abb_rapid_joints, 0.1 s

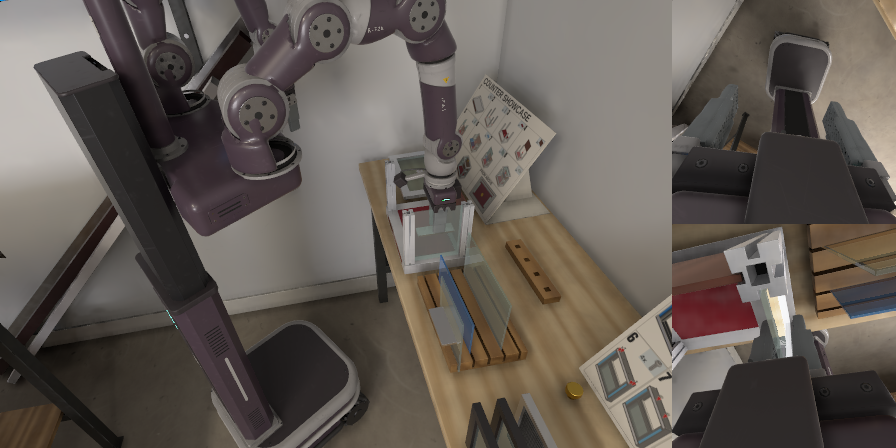R joints 21 53 26 93 0 8 14, 394 -318 145, -1 0 -100, -56 -83 0, 20. L joints -14 1 39 125 0 14 14, 288 132 323, 0 0 -100, 0 -100 0, 94. Torso joints 860. Base. Camera -227 -806 813, 43 64 -64, 76 -63 -12
T_ROB_R: MoveAbsJ [21.0,53.2,26.4,92.9,-0.4,8.2,13.6], vmax, fine, tool0;
T_ROB_R: g_MoveTo 20.1;
T_ROB_L: MoveAbsJ [-13.9,1.3,39.0,125.2,-0.2,14.5,14.1], vmax, fine, tool0;
T_ROB_L: g_MoveTo 94.0;
Set_torso [859.7];
Set_base [0.0,0.0,0.0];

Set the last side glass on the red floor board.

T_ROB_R: MoveAbsJ [21.0,51.2,26.3,94.3,-0.4,8.9,13.6], vmax, fine, tool0;
T_ROB_L: MoveAbsJ [-13.9,1.3,39.1,125.2,-0.2,14.5,14.1], vmax, fine, tool0;
Set_base [0.0,0.2,0.0];
